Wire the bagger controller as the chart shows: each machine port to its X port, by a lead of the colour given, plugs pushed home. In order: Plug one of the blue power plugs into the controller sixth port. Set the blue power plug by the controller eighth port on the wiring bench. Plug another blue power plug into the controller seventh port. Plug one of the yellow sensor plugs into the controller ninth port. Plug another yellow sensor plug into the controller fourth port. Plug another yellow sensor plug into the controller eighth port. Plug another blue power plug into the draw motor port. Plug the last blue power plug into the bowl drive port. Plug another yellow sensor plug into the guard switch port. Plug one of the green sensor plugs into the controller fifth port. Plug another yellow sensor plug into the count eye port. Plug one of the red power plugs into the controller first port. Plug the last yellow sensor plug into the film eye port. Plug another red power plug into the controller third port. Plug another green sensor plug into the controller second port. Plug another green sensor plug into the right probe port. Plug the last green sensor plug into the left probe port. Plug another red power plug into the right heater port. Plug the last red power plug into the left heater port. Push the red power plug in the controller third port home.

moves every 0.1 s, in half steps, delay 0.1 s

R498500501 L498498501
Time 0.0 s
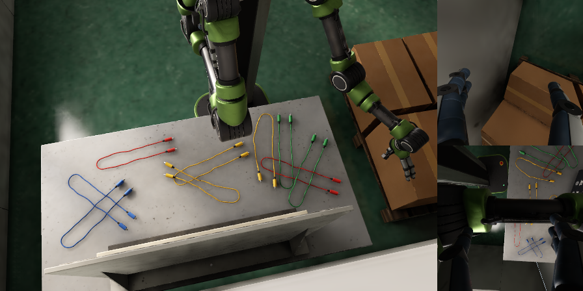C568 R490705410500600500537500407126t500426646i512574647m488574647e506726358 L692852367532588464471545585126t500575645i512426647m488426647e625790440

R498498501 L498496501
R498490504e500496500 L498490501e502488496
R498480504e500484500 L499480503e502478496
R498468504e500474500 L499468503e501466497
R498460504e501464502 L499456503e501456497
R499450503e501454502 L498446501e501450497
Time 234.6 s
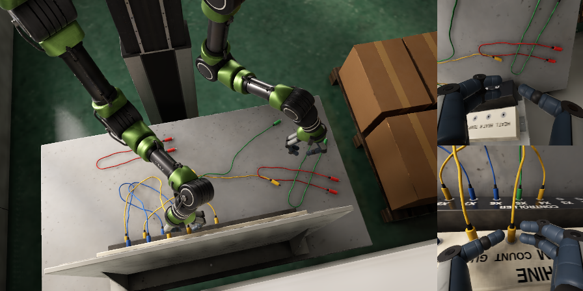C568 R471785290512598482595494531023t500482628i512524630m488521632e421739367 L569777352495597475598500481024t500521630i512480630m488480631e493747424

R427456574497478499500 L544536494502450499500
R404470583497470502500 L544536494502450499500
R387486587497464502500 L544534494502450499500
R381492589495462503500 L544534494502450499500
R380496587494460502500 L545536491502450499500
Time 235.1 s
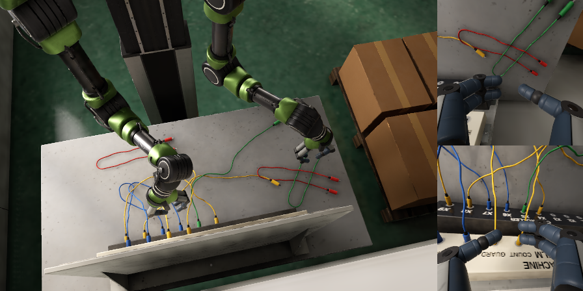C568 R457777304515597482589495546024t500480629i512520631m488521631e406746382 L580785350504597475598500517024t500521630i512480630m488480631e499747419

R380496587494460502500 L545536491502450499500
R380496587494460502500 L546536493502450499500
R381496589494460502500 L546536493502450499500
R381498589496460501500 L546536493503450501500
R385498586496462501500 L548536492503450501500
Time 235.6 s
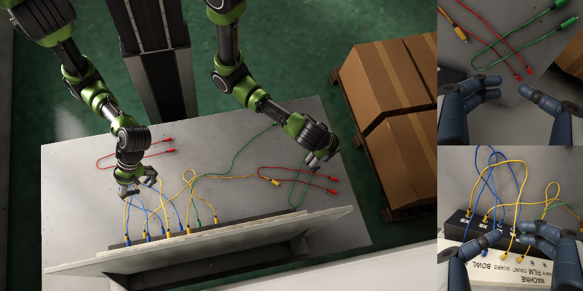C568 R432776322519597483572498569024t500479629i512520631m488521631e383746409 L590793348512597479586500551024t500521630i512480630m488480631e507747412

R395496580496470501500 L548536492501450502500
R409496569496478501500 L548536492500450500500
R440496546 L548536492500450500500
R468498524 L548538492502450499500
L548542492501450502500
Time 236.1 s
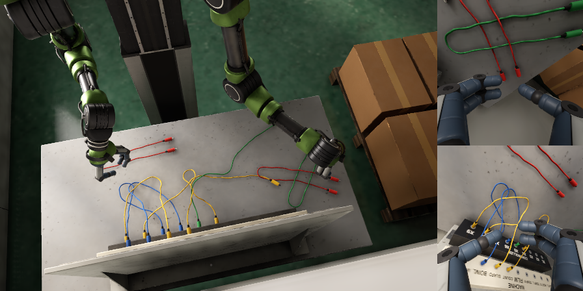C568 R412776338522596485556500583024t500479629i512520631m488521631e374734438 L600801346518597485562500578024t500521630i512480630m488480631e517745401

L548546492501454502500
L540550492500464500500
L529550497500476500500
L516536499
hold
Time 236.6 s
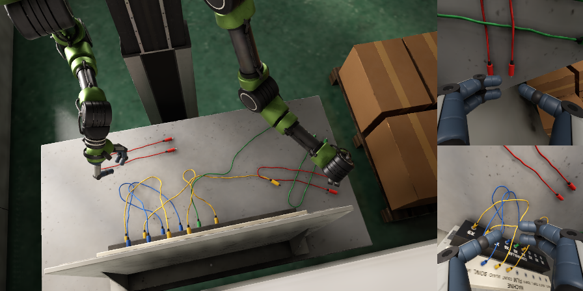C568 R411776338522596485556500583024t500479629i512520631m488521631e374733440 L609811344521597492537500593024t500521630i512480630m488480631e529740391

hold
hold
hold
L498520501
L499542503500498500500
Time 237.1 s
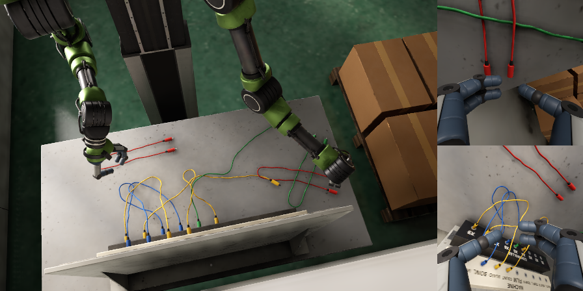C568 R411776338522596485556500583024t500479629i512520631m488521631e374733440 L610813344521597492535500594024t500521630i512480630m488480631e531739389

L498556504
L499554503
L498546504
L497536502
L498528501
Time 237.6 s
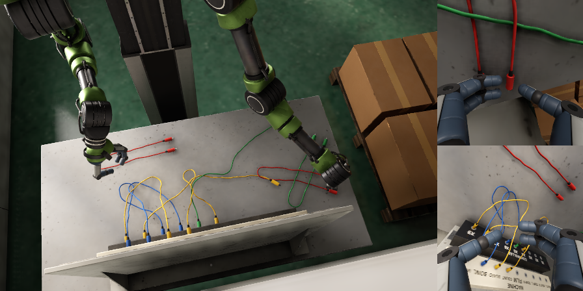C568 R411776338522596485556500583024t500479629i512520631m488521631e374733440 L610823344521598493534500594024t500521630i512480630m488480631e534737387

L497522502
hold
hold
L499502503
hold
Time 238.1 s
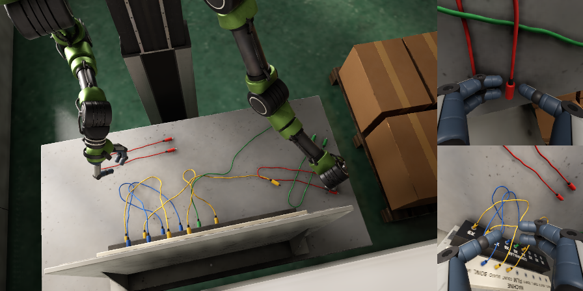C568 R411776338522596485556500583024t500479629i512520631m488521631e374733440 L610827344521597492534500594024t500521630i512480630m488480631e535736385

Li500500501
Lt500501500
Lt500495500i500504501m500505500
hold
Li500504501m500505500
Lt500495500i500504501m500505500
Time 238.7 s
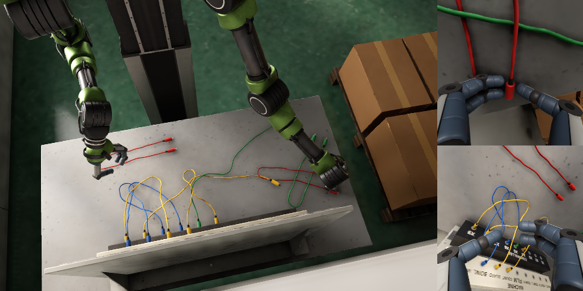C568 R411776338522596485556500583024t500479629i512520631m488521631e374733440 L610828344521597492534500594016t500517629i512483630m488484631e535736385

Lt500495500i500504501m500505500
Lt500495500i500504501m500505500
Lt500501500i500504501m500500499
Lt500498499i500501500m500502499
Lt500494496i500503498m500505497
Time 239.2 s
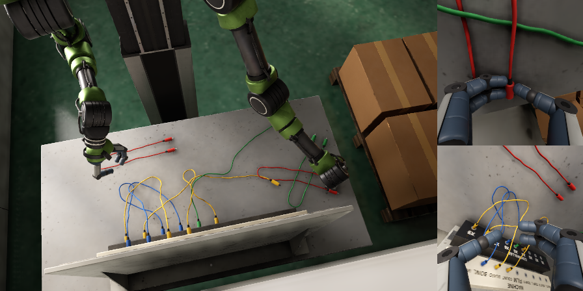C568 R411776338522596485556500583024t500479629i512520631m488521631e374733440 L610827344521597492534500594009t500514630i512488630m488487631e535736385

Lt500490494i500505497m500507497
Lt500490494i500506497m500507496
Lm500508496
Lt500492496
Li500507497
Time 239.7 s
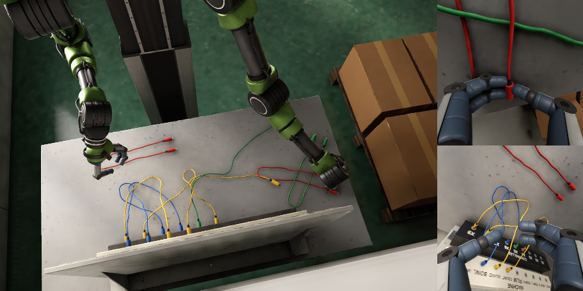C568 R411776338522596485556500583024t500479629i512520631m488521631e374733440 L610828344521597492534500594006t500511628i512488630m488488630e536736385

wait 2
L497484502t500487492i500510495m500512494
L497466502t500484488i500513492m500515491
L492442503t500484488i500514492
L486426505m500516490
L474408508500504500500t500486490
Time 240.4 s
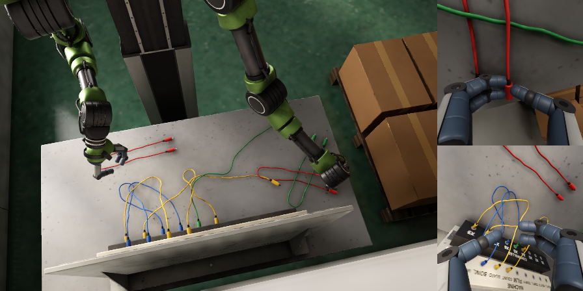C568 R411776338522596485556500583024t500479629i512520631m488521631e374733440 L610823344521597492534500594004t500509626i512487630m488488631e533737387

L465396512500510500500
L452386516500518500500
L440386519501524502500
L423392522503530501500
L406402526503534501500
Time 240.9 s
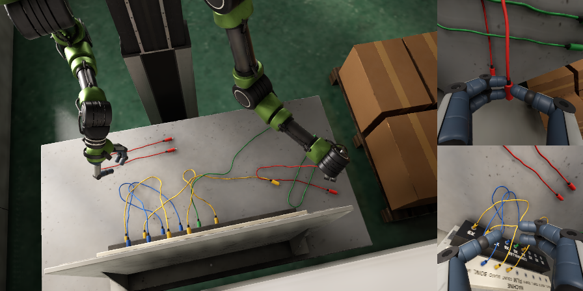C568 R411776338522596485556500583024t500479629i512520631m488521631e374733440 L603803346520597491541500591004t500509626i512487630m488488631e522743396

L391418529503536501500
L378434530501536502500
L371452531501536502500
L366466531501536502500
L363478531501536502500
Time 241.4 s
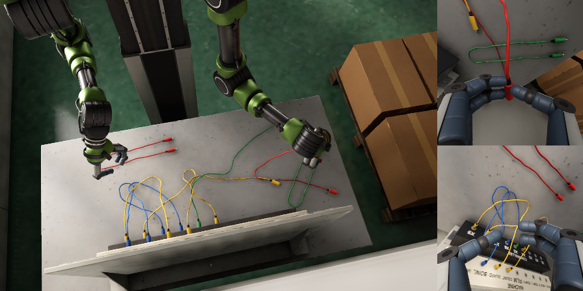C568 R411776338522596485556500583024t500479629i512520631m488521631e374733440 L581786352517598487562499578004t500509626i512487630m488488631e506747411

L361488530501536502500
L361496527501536502500
L361502523501534502500
L361508513501534502500
L361516503501536502500
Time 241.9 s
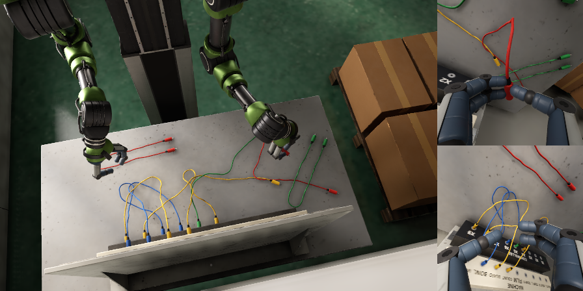C568 R411776338522596485556500583024t500479629i512520631m488521631e374733440 L552783357514598484580498560004t500509626i512487630m488488631e495746432

L368532484501536502500
L381546465501536502500
L408564440501536502500
L438576421501536502500
L483584408501536502500
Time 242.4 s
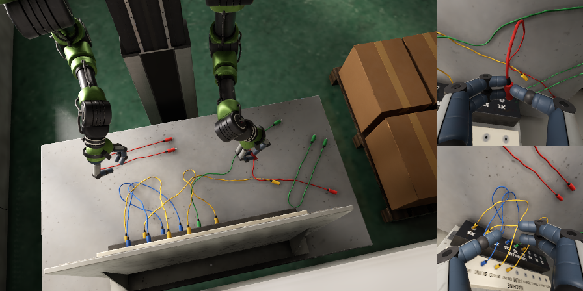C568 R411776339522596485556500583024t500479629i512520631m488521631e374733440 L526790353510598483592497538004t500509626i512487630m488488631e502744442

L522584405501536502500
L556580408501534502500
L577574414500530500500
L581566420500522500500
L576560426499516498500
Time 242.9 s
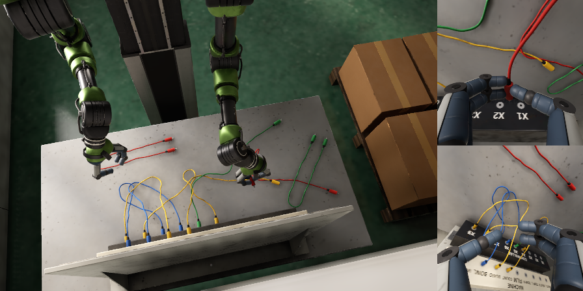C568 R411776338522596485556500583024t500479629i512520631m488521631e374733440 L530807334505598483599498515004t500509626i512487630m488488631e501747427

L560552435
L542544445
L528534456
L518526466
L510514479
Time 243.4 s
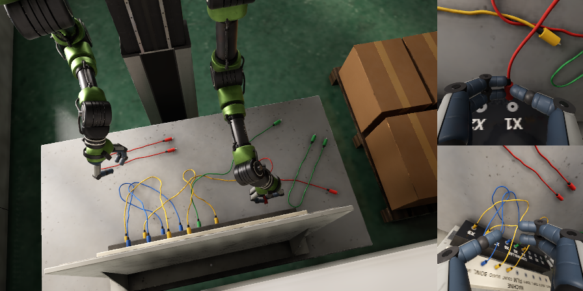C568 R411776338522596485556500583024t500479629i512520631m488521631e374733440 L541818321504598482600497508004t500509626i512487630m488488631e503747412

hold
hold
L501500502
hold
hold
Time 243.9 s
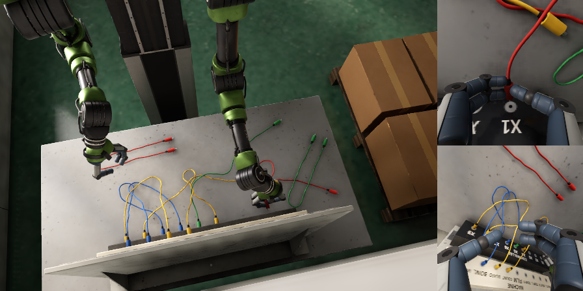C568 R411776338522596485556500583024t500479629i512520631m488521631e374733440 L543820318504598482600497508004t500509626i512487630m488488631e504747409

hold
hold
hold
L501500502
hold
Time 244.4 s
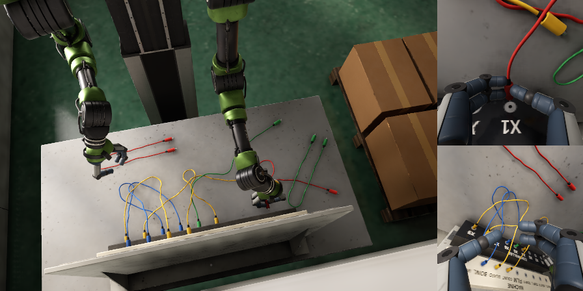C568 R411776338522596485556500583024t500479629i512520631m488521631e374733440 L543820318504598482600497508004t500509626i512487630m488488631e504747409

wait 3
L499498498
L501498494501500502500
L502496492
L503496491502498503500
L503496491
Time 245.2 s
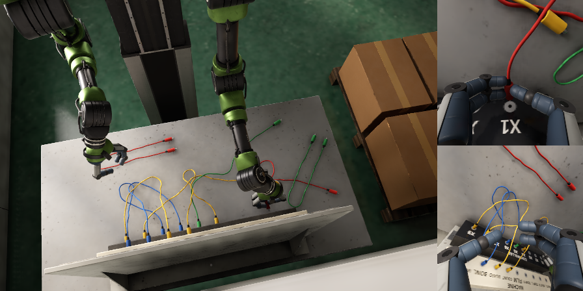C568 R411776338522596485556500583024t500479629i512520631m488521631e374733440 L543820317504598482600498508004t500509626i512487630m488488631e504747408

L503498491503498501500
L502498492
L500498490
L502498489
L502498489
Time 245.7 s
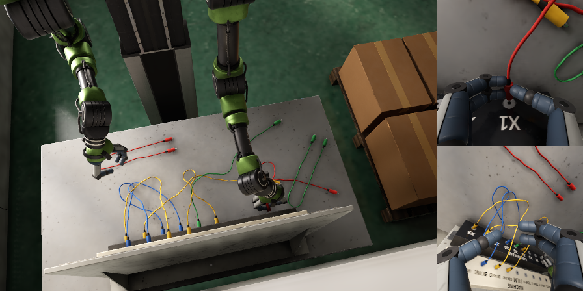C568 R411776338522596485556500583024t500479629i512520631m488521631e374733440 L544820315503599484600498509004t500509626i512487630m488488631e505747405

L502498489
L503498491
L504498488
L504498488
L504498488
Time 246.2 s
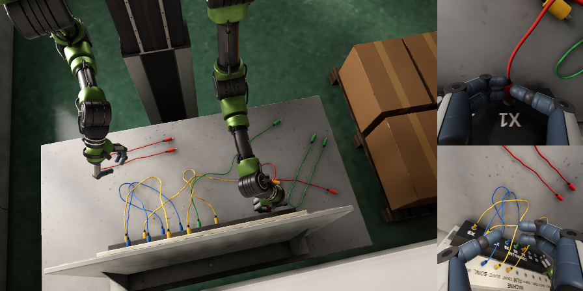C568 R411776339522596485556500583024t500479629i512520631m488521631e374733440 L544819313503599484600498509004t500508626i512487630m488488631e505746403

L502496489498500501500
hold
hold
hold
L503498491
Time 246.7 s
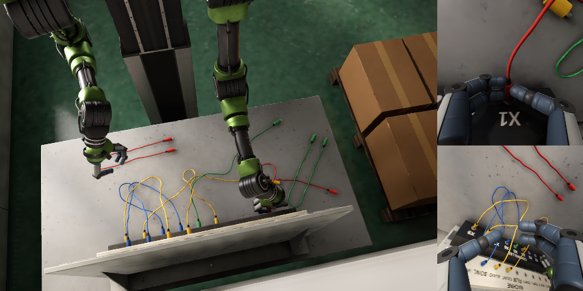C568 R411776339522596485556500583024t500479629i512520631m488521631e374733440 L544819313503599484600499509004t500508626i512487630m488488631e506746402

L503498486
L505496482
L505496479
L506496477
L506496477
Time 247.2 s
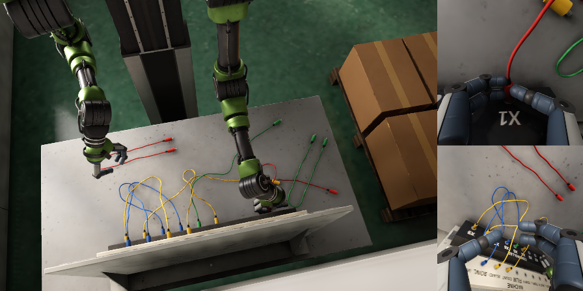C568 R411775339522596485556500583024t500479629i512520631m488521631e374733440 L544819312503599484600499509004t500508626i512487630m488487631e506746401

L506496477
hold
hold
L503494493t500486491m500516491
L501494502t500492494i500510494m500511493
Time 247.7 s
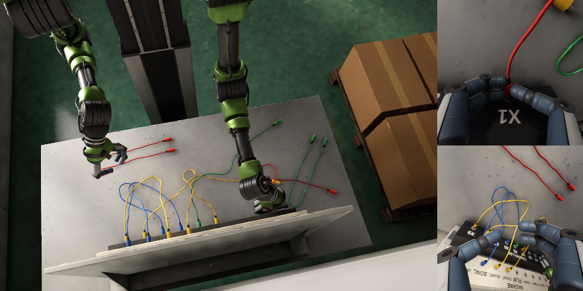C568 R411775339522596485556500583024t500479629i512520631m488521631e374733440 L544819311503599484600499509004t500508626i512487630m488487631e506746400

L499494503t500503500i500500498m500501497
L499496503t500512503i500493500m500493499
Lt500513504i500492500m500492500
L501496504t500511504i500493501m500492501
L499482516t500504502i500497501m500497501
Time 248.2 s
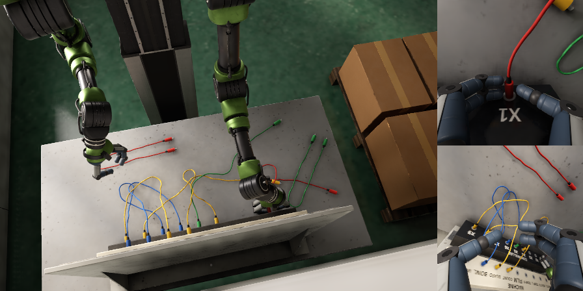C568 R411776338522596485556500583024t500479629i512520631m488521631e374733440 L544819311503599484600498509021t500520629i512481630m488482630e506746401

L498468526500498500500
L499458534500486500500t500499499
L501458540498474501500i500501500
L503466539498464501500
L504474538496458501500
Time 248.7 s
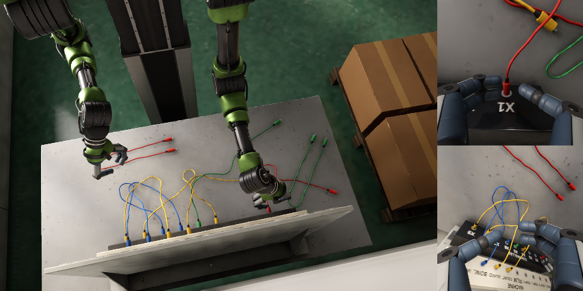C568 R411776338522596485556500583024t500479629i512520631m488521631e374733440 L544812317504599483598499518025t500521629i512480631m488480631e505747406

L506482537497454499500
L506484537496452501500
L508488536497452499500
L509490538497452499500
L509494538497454499500
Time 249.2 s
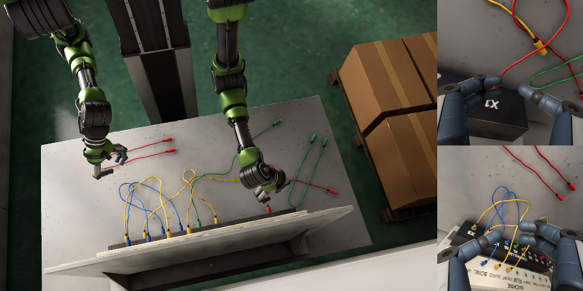C568 R411776338522596485556500583024t500479629i512520631m488521631e374733440 L546809325510598483587500549024t500521629i512480631m488480631e504747409

L510496539497454499500
L512498538497454499500
L512500538497452499500
L510500536497452499500
L510502536497452499500
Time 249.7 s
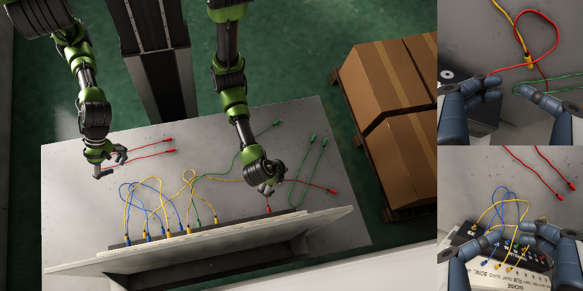C568 R411776338522596485556500583024t500479629i512520631m488521631e374733440 L548808332516598484566501575024t500521629i512480631m488480631e504747410

L510504536496454498500
L510508536496454498500
L510518536497460499500
L510524532499468498500
L507522524
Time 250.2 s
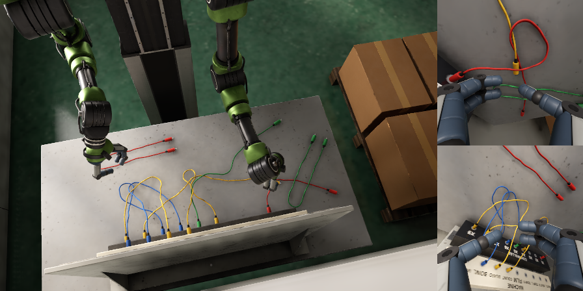C568 R411776338522596485556500583024t500479629i512520631m488521631e374733440 L551810340521597488539503592024t500521629i512480631m488480631e504747411

hold
hold
hold
hold
L515510497501496502500t500498499i500502499m500502499
L530522491504492502500t500492496i500506497m500507497
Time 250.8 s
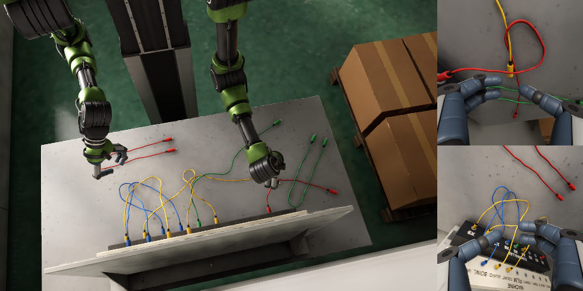C568 R411776338522596485556500583024t500479629i512520631m488521631e374733440 L551813342522597489534503594024t500521629i512480631m488480631e504747412

L540536487505488504500t500498499i500502499m500503499
L537542487507488503500t500492496i500507497m500507497
L530544491t500500501i500501500m500501500
L520540494t500494498i500505499m500505499
L512534499t500504504i500497503m500497503
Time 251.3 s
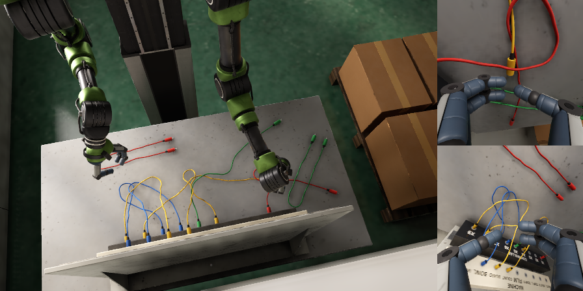C568 R411776338522596485556500583024t500479629i512520631m488521631e374733440 L558821339521598494528500596011t500514626i512486628m488486628e508746403

L506528501m500496502
L501522502i500496502
L498518501
L491510501
L482506505
